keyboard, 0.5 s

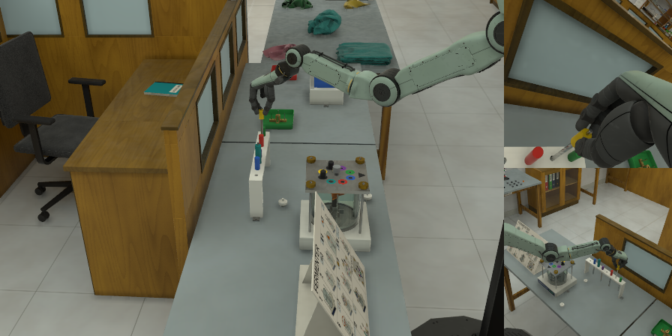R 11 878 1999, -6 100 4, -82 -7 57, 9, tips 19 43 149, 31 70 150, 8 70 149, -13 51 67. Base. Camera 1151, -1 49 87, 100 3 0

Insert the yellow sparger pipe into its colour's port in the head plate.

> r42 x9 thumb 1 1 0 index 0 0 -1 ring 0 1 0
